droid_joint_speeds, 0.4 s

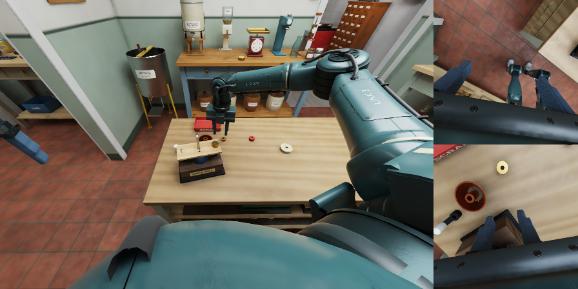R joints 99 38 -114 81 -80 73 71, 539 -232 119, 1 1 -100, -51 -86 -1, 38. L joints 121 60 -104 106 -72 98 -135, 421 292 299, 0 0 -100, 0 -100 0, 110. Torso joints 403. Base. Head -23 46. Camera 104 -31 532, 64 -27 -72, -39 -92 0

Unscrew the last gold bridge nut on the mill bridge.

[0.37, 0.08, 0.03, 0.60, 0.10, 0.18, 2.21, 0.65, 0.00, 0.00, 0.00, 0.00, 0.00, 0.00, 0.00, 0.00, 0.000, 0.000, 0.000, 0.000, 0.00, 0.00]
